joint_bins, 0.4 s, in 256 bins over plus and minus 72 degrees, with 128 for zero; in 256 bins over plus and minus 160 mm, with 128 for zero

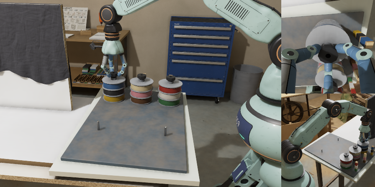R joints 18 48 63 2 64 109, 601 -192 189, -1 0 -100, -61 -79 0, 33, tips 0 -24 146, 21 12 147, -21 13 146. Torso joints 301. Base. Camera 411 840 554, 6 -91 -41, -100 -7 2

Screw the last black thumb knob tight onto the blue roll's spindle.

128 127 129 128 127 216 32 128 126 129 130 130 130 126 129 130 128 128 128 128
